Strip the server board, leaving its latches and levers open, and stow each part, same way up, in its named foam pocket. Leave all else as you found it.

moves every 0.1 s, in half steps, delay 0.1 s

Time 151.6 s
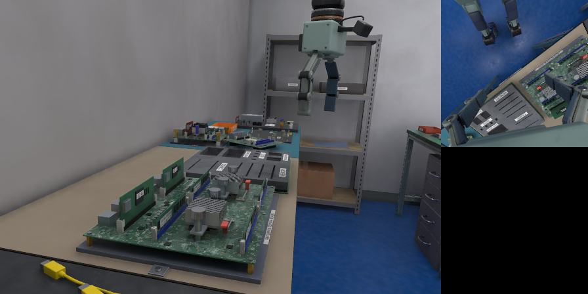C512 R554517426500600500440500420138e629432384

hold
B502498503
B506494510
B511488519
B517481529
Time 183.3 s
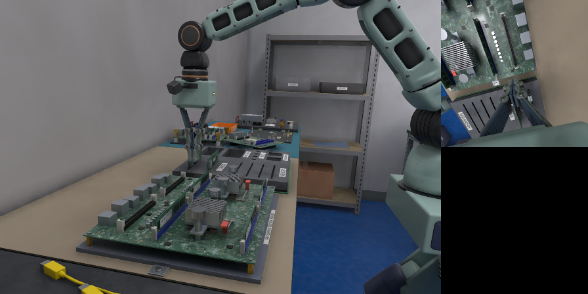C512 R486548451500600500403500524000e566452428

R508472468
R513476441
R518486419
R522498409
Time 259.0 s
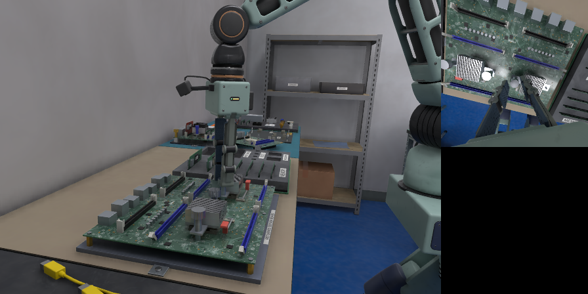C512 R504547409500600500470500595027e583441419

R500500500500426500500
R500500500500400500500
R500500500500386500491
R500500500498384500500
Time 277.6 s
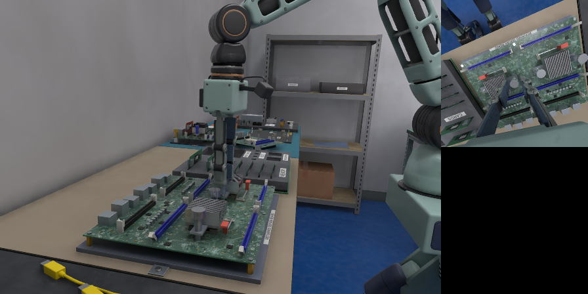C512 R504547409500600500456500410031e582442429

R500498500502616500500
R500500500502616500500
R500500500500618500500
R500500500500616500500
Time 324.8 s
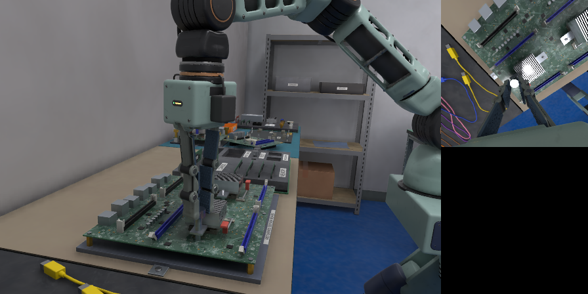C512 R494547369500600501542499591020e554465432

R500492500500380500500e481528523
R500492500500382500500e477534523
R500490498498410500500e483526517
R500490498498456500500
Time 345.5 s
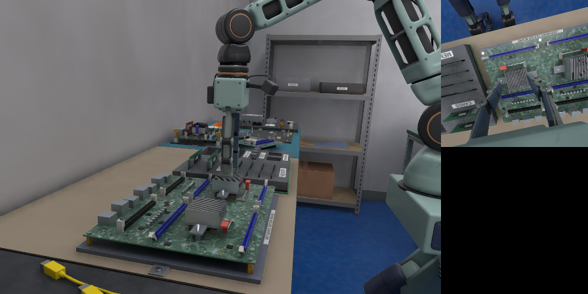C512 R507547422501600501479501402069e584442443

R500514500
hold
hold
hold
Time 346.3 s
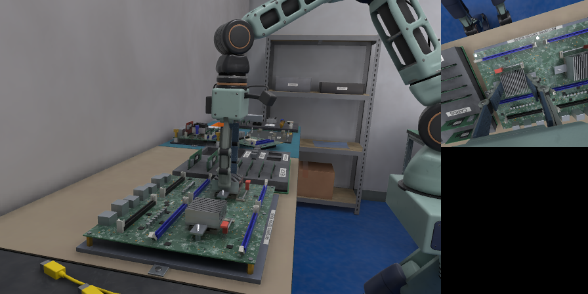C512 R507551421500600500476500403057e582443443

R502500500500500500490
R502500500500500500490
R500500500500500500490
hold
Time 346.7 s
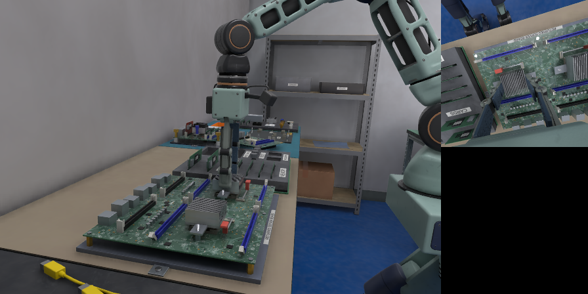C512 R507551421500600500476500403056e583443443

hold
hold
R500488500
R500476500
R500460502
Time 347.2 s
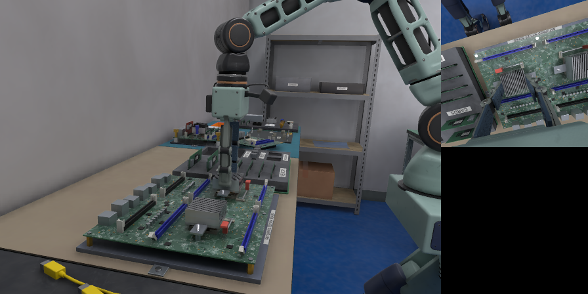C512 R507549421500600500476500403055e584443443

R498450510
R496450536
R493456566
R490472589e509502530
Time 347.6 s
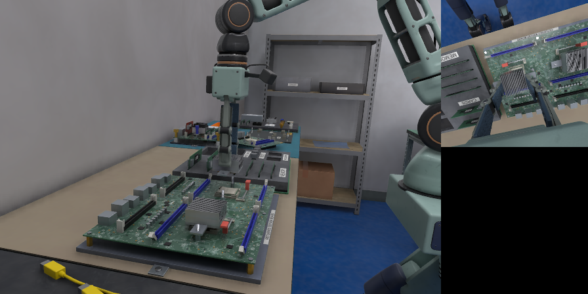C512 R507539427500600500476500403055e587441442

R489486601500498500500e504508538
R489496607
R489498607
R487498607
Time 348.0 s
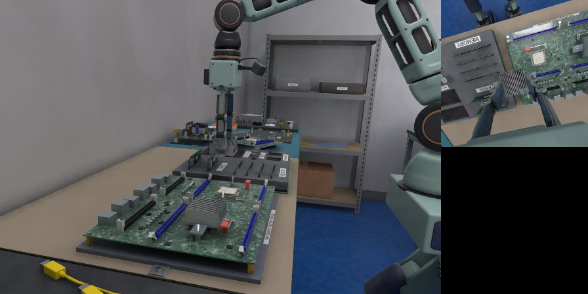C512 R504537452501600500477500403055e588443451

R487498607
R489500609
R489500607
R489500607
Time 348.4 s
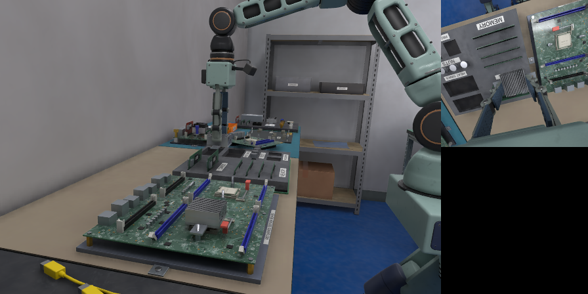C512 R501536475501600500477500403055e585448460

R489500607e486534549
R489500607
R489500607502498502500
R487500605
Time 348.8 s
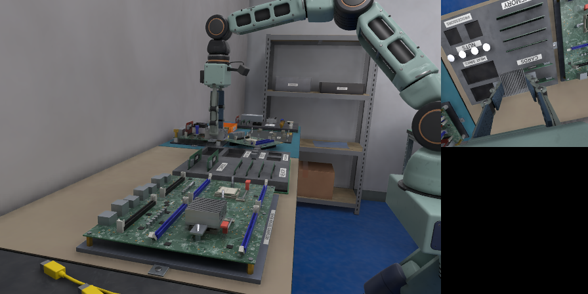C512 R499536499501600500478500402055e581457471

R489504605
R489516601500500500500
R490530589
R493546558502500500500
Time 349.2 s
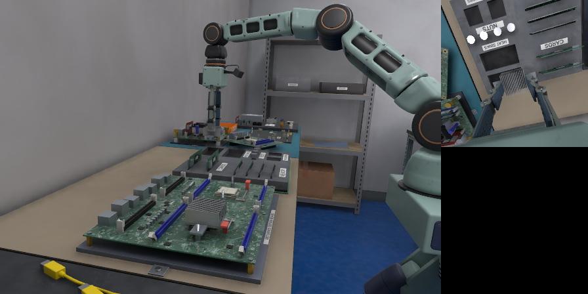C512 R497539518500600499478499402055e575466478

R495554530
R496544510
R500532502
R502514498
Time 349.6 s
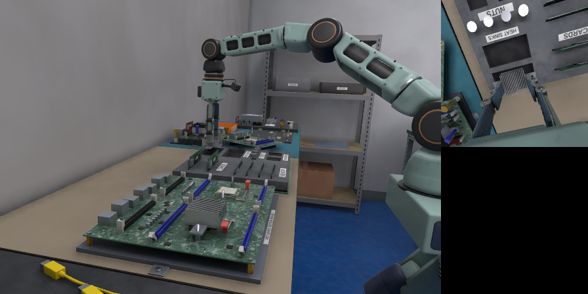C512 R496549525501600500478500402055e572474482

R500504498
hold
hold
R500504500
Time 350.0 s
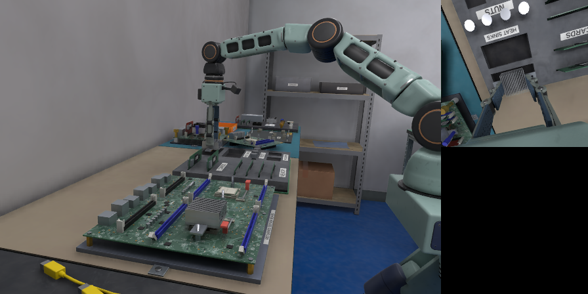C512 R496551524500600500478500402055e572474482

R500512500
R500518500
R500518500
R502516500
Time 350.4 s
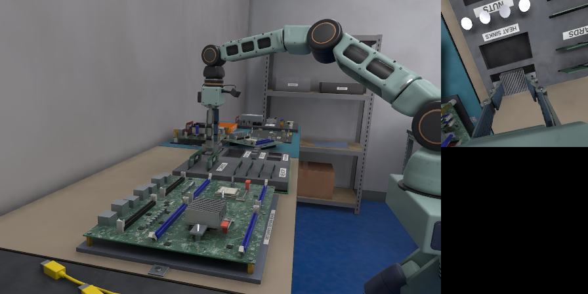C512 R496554524500600500478500402055e572475482

R500512500
R500506500
hold
hold
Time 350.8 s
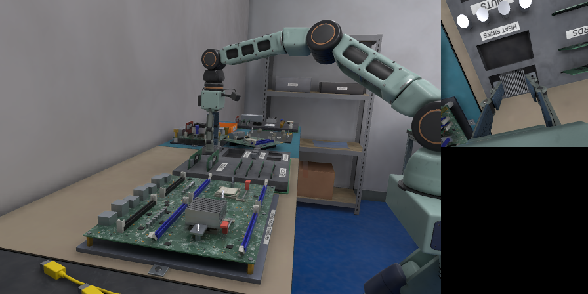C512 R496556524500600500478500402055e572475483

hold
R500500500500500500512
hold
hold
hold
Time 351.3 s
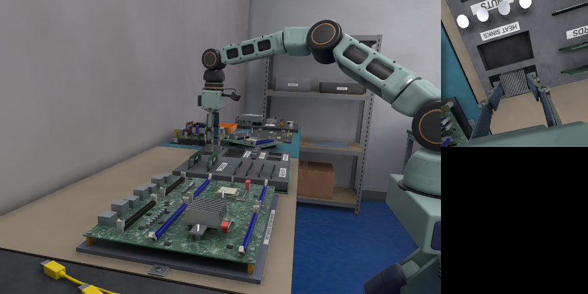C512 R496556524500600500478500402068e572475483

hold
hold
R500488500
R500474498
R500454496e504492498
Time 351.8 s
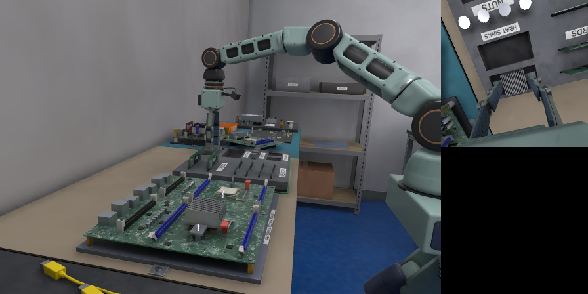C512 R496553524500600500478500402068e572474482

R499442488
R500446462
R499456430
R502474410
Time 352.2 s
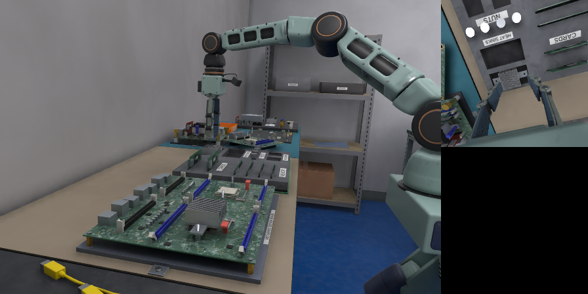C512 R496542516500600500478500402068e575467478

R501488400
R501496394
R499498394
R501498392e514466463
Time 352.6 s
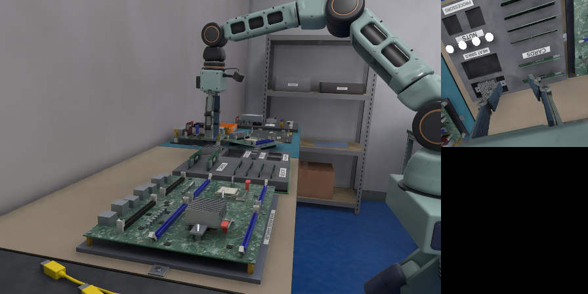C512 R496541493500600501478501402068e579457469

R501498392e512470465
R501500396
R501500394498502500500
R501500396
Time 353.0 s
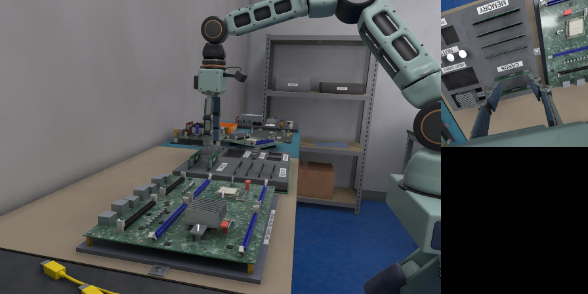C512 R496541470500600501478501403068e581450460

R501500394
R499500394
R499500394
R501498394e493494470
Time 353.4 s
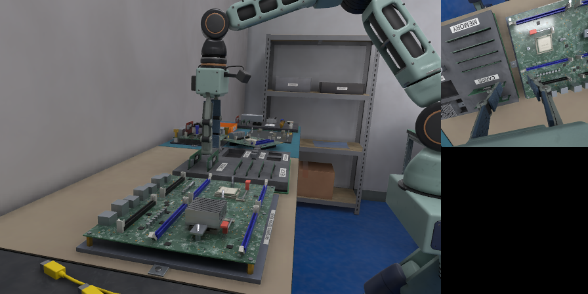C512 R496541447500600501477501403068e580447451

R501500394e491498472
R501500396e489498469
R501500396e484500467
R501500394e482502467
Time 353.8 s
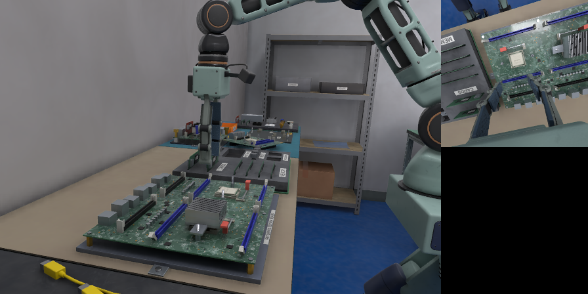C512 R497541426500600501477501403068e579446446

R501500396
R501500392
R501502392
R499508396500502500500
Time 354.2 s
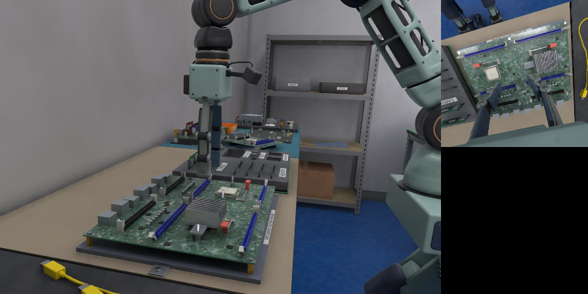C512 R497541403500600501477501403068e575447438

R499516398
R500530418
R501542444
R501540472
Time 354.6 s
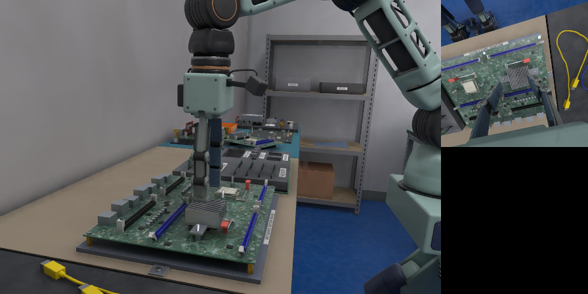C512 R497547382500600501476501403068e567452428

R500530490e486510505
R500516500
hold
hold
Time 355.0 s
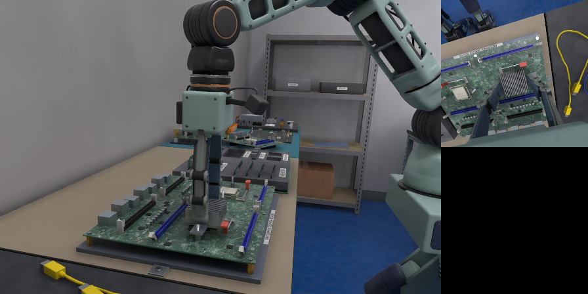C512 R497551381500600501477501403068e565453428

hold
R500500500500500500460
R500500500500500500460
R500500500500500500460
R500500500500500500460
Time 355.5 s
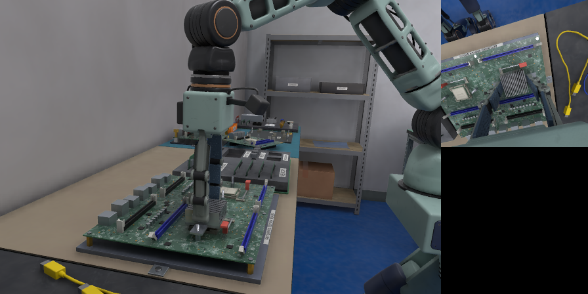C512 R497551381500600501477501403060e565453428

R500500500500500500490
R500500500500500500490
R500500500500500500490
hold
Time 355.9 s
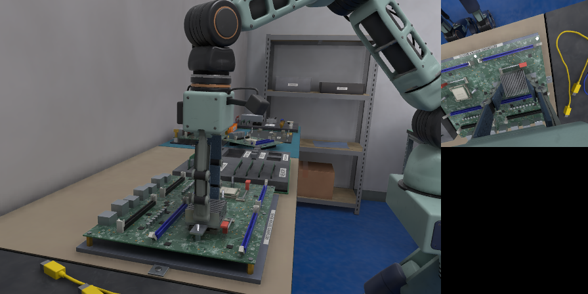C512 R497551381500600500477500403056e565453428

hold
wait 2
R498488500
R500474500
R500458504
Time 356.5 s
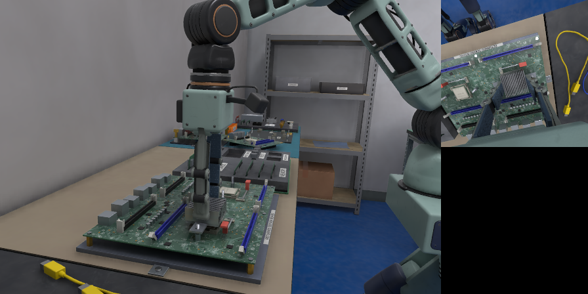C512 R497549381500600500476500403055e566452428

R501450512
R504450538
R509456566
R512470592
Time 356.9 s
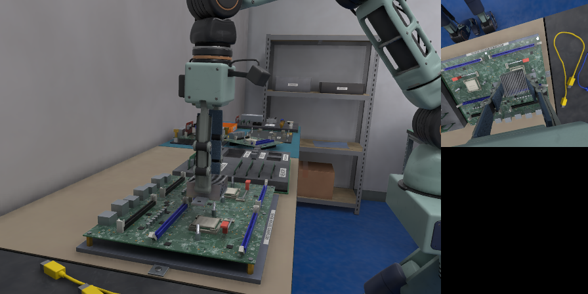C512 R498539386500600501477500403055e569449429

R513484604
R513494608
R515498605e534488538
R515500607
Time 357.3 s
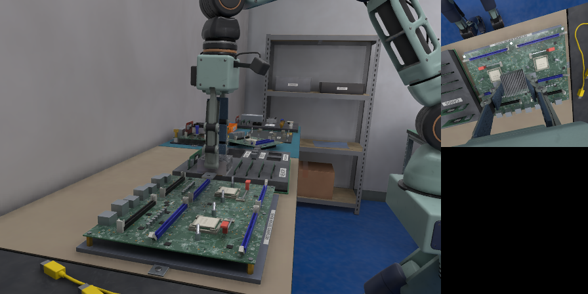C512 R501536409500600500477500403055e579444437

R513500608500498500500
R513498606
R515498607
R513498608
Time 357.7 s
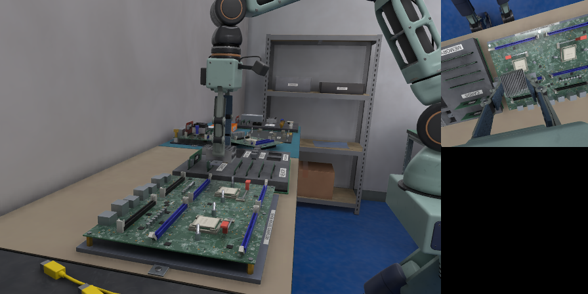C512 R504537432500600500478500403055e586442444

R513500608
R513500608
R515500607
R515498607e508510538
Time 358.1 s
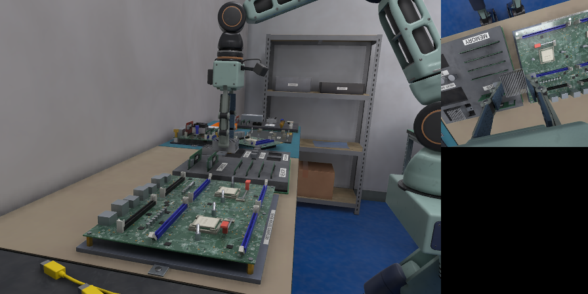C512 R507537456500600500478500403055e590442450

R513498608
R513500608
R513500606
R515500607
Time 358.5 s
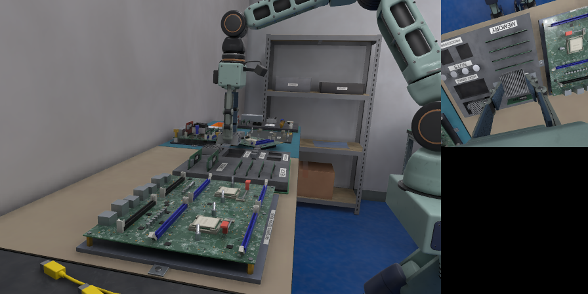C512 R510536482500600499478499403055e592445460

R515500607
R513500608502498500500
R513504606
R513516602
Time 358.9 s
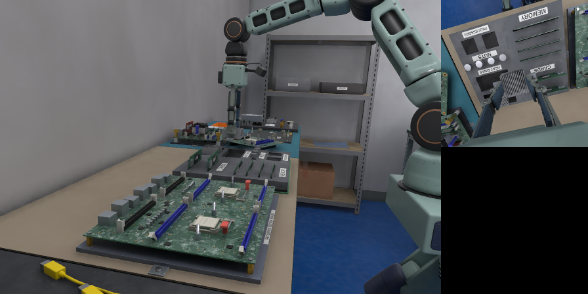C512 R513537503500600500478500402055e591449467

R512530592e494536550
R509546562
R503554530
R500546508
